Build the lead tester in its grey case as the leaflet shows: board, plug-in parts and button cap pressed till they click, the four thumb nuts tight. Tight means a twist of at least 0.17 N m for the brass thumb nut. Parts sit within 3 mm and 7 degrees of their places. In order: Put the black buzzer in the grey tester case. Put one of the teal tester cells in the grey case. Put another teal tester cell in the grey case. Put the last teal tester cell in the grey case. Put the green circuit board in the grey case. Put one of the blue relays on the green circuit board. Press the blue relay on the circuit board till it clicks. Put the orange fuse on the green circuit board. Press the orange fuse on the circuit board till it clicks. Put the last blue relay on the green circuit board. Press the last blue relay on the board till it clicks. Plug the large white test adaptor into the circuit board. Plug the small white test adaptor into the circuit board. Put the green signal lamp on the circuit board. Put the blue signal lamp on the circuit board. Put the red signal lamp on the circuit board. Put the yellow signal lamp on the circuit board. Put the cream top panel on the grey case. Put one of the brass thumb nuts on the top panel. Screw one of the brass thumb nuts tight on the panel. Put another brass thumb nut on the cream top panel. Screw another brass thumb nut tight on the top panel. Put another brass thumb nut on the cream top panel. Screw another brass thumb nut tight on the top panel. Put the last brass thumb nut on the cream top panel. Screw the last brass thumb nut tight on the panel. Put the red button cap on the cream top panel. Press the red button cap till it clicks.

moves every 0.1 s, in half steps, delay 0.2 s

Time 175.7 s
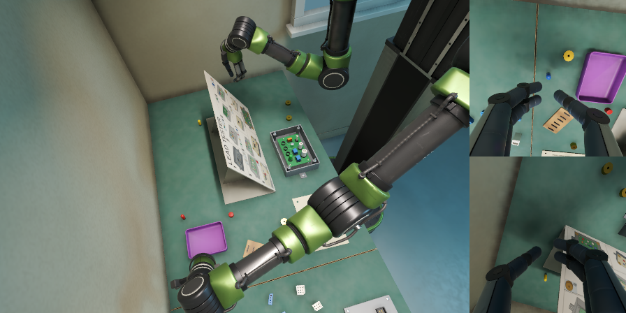C559 R482696463500600500568500427018t500482646i512517646m488517646e572675437 L465710274500600500474500597018t500518645i512483647m488483646e544647302

R502540501e492552502 L502538501e498550499
R502530501e492544502 L502530501e498540499
Re493528500 Le498524499
R502506501 L502506501
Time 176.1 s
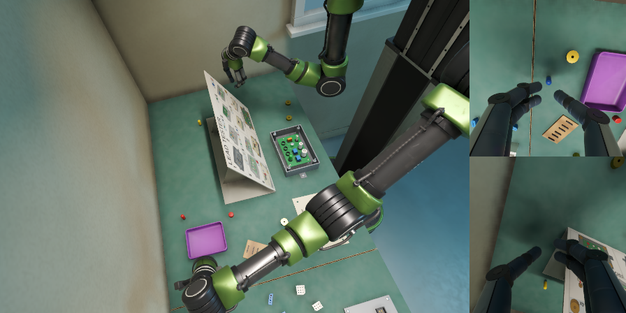C559 R482703463500600500568500427018t500482646i512517646m488517646e571684438 L465717274500600500474500597018t500518645i512483647m488483646e544656302

hold
hold
L503508502
L503518502
L502532504
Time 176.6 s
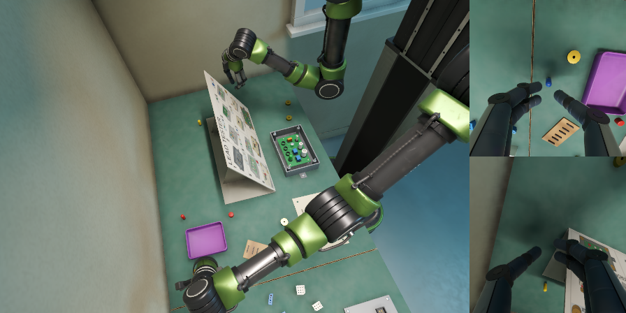C559 R482704463500600500568500427018t500482646i512517646m488517646e571685438 L465718274500600500474500597018t500518645i512483647m488483646e544657302

L502542504
L503540502
L503532502
L502518501
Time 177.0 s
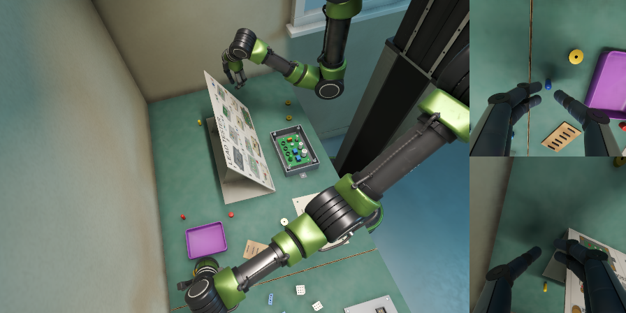C559 R482704463500600500568500427018t500482646i512517646m488517646e571686438 L465724275500600500474500597018t500518645i512483647m488483646e544656302

L502508501
hold
Lt500496500i500504500m500504500
Lt500495500i500505500
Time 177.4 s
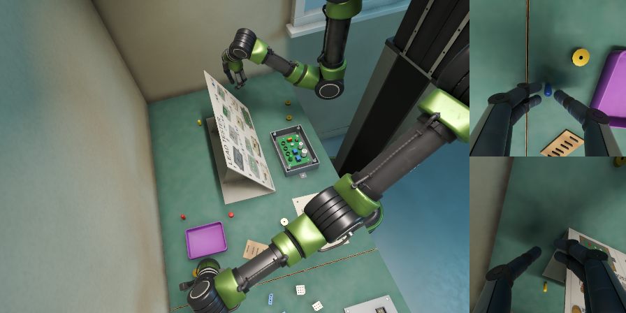C559 R482704463500600500569500427018t500482646i512517646m488517646e571685438 L465727275500600500474500597018t500518645i512483647m488483646e543656302

Lt500495500i500505500m500504500
Lt500495500i500505500m500505500
Lt500495500i500505500
Lt500497500i500503500m500505500
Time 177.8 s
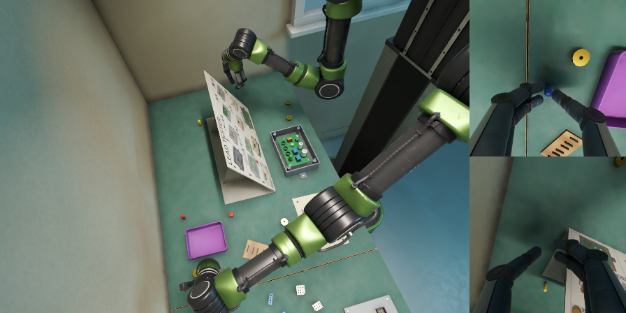C559 R482704463500600500568500427018t500482646i512517646m488517646e571685438 L466727275500600500474500597009t500513646i512487647m488487646e543656302

Lt500500499i500500499m500505500
Lt500501499m500505500
Lt500497499i500504499m500500499
Lt500493499i500506499m500501499
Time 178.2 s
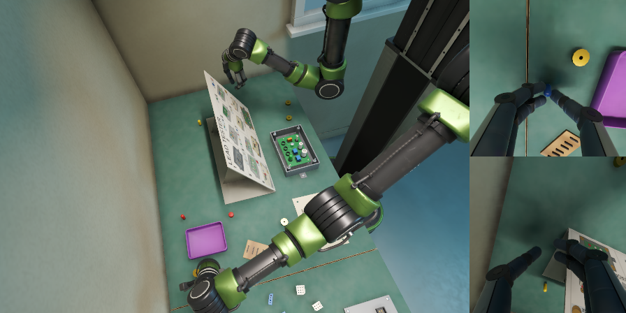C559 R482704463500600500568500427018t500482646i512517646m488517646e571686438 L466727275500600500474500597005t500512646i512488647m488493647e543656302

hold
Lt500495498i500506498
hold
hold
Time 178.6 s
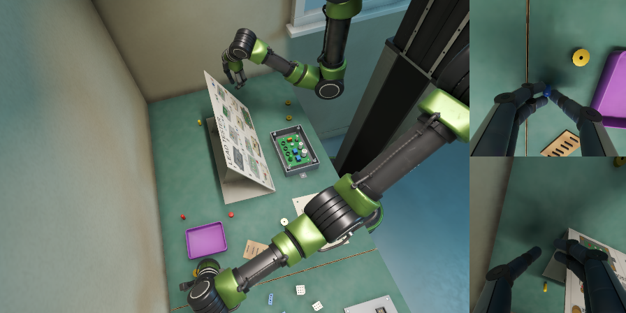C559 R482704463500600500568500427018t500482646i512517646m488517646e571685438 L466727275500600500474500597002t500510646i512488648m488494646e543656302

L502470501t500497499
L506438506
L523404525500498500500
L546392548499498502500
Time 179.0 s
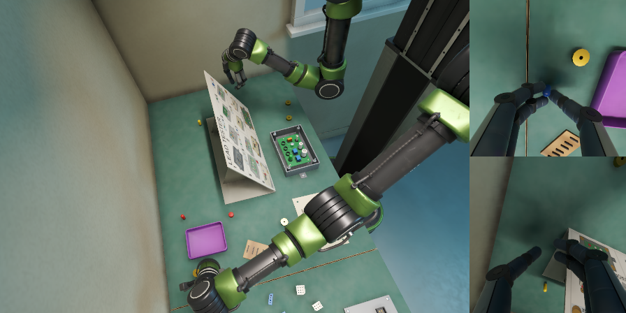C559 R482704463500600500568500427018t500482646i512517646m488517646e571686438 L465725275500600500474500597002t500510645i512488648m488494646e544657302

L573412577499492506500
L594442597499488513500
L609474615501486514500
L617490622502490513500
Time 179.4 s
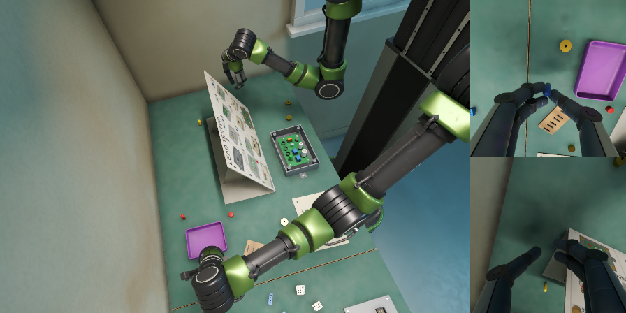C559 R482704463500600500568500427018t500482646i512517646m488517646e571686438 L473709283497600499471500596002t500510645i512488648m488494646e557670311

L618498627502494508500
L618500627502498504500
L613500631504502500500
L608500635505506496500
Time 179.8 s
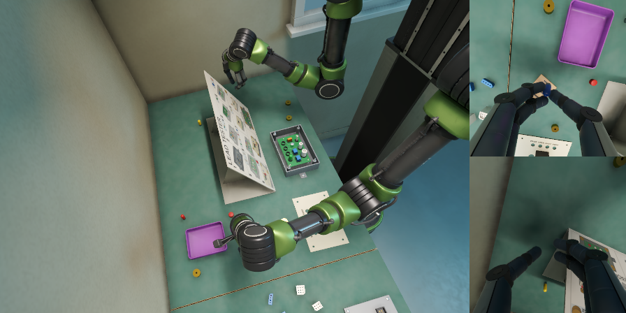C559 R482704463500600500568500427018t500482646i512517646m488517646e571686438 L492706304489599498466498594002t500510645i512488648m488494646e579683326

L598500641502514492500
L587500648500520488500
L571500655498526487500
L558502662497530485500
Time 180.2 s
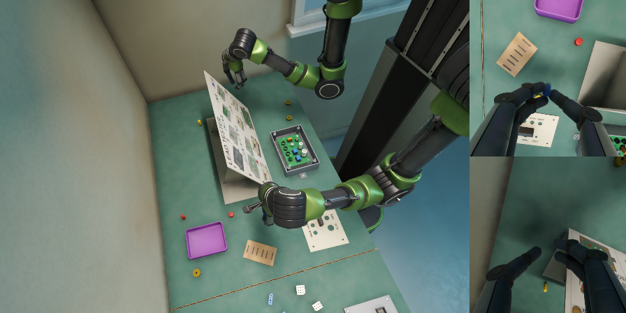C559 R482704463500600500568500427018t500482646i512517646m488517646e570686438 L510706327491600500470498595002t500510645i512488648m488494646e597686336

L546502666498532487500
L540500669496530491500
L537500670498528496500
L536500672498526499500
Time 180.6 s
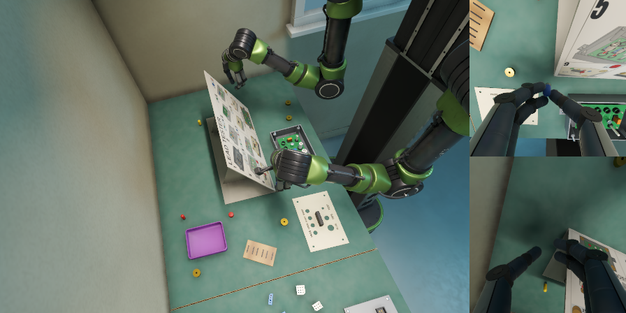C559 R482704463500600500568500427018t500482646i512517646m488517646e570686438 L520706354499600498487502599002t500510645i512488648m488494646e601686337

L535504669500524500500
L534510668501522498500
L529532640501516498500
L523554604501512498500
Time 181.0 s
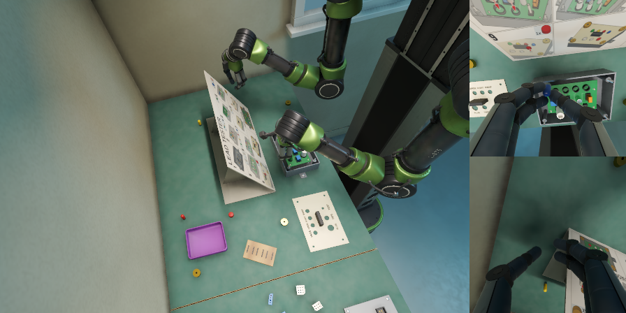C559 R482704463500600500569500427018t500482646i512517646m488517646e570686438 L526707383499600495502505600002t500510645i512488648m488494646e598686339

L516562560
L509556528
L505536507i500507497
hold
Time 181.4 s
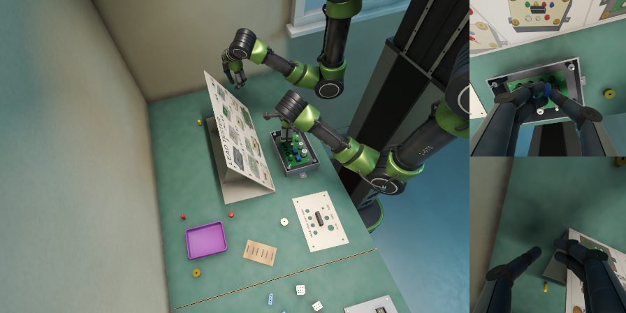C559 R482704463500600500569500427018t500482646i512517646m488517646e570686438 L529715400500600495509505599002t500510645i512488648m488494646e597686341

hold
L502500501502500501500
hold
hold
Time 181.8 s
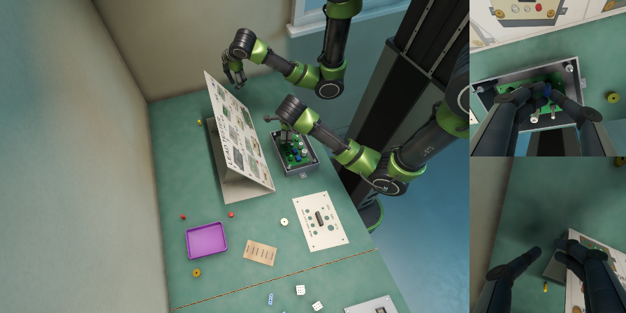C559 R482704463500600500568500427018t500482646i512517646m488517646e570686438 L529718400500600496509504600002t500510646i512488647m488494646e598686340

hold
hold
hold
L501500498496500502500
L499500497495500504500
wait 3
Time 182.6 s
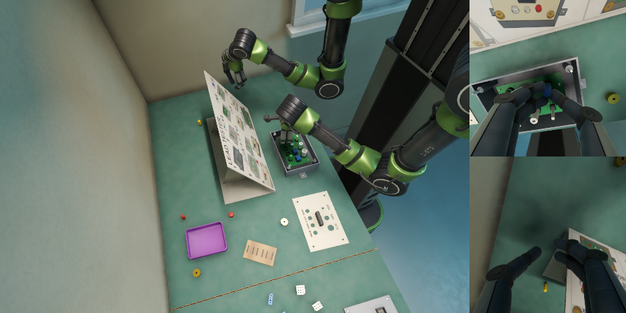C559 R482704463500600500568500427018t500482646i512517646m488517646e570686438 L529718400498600494509506599002t500510646i512488647m488494646e598686340

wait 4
L502504501
L502510501
L502514501498500499500
L503514499
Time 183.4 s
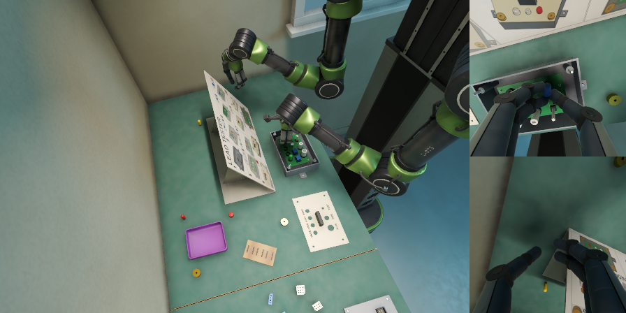C559 R482704463500600500568500427018t500482646i512517646m488517646e570686438 L529719400498600494509506599002t500510646i512488647m488494646e598686340

hold
hold
hold
hold
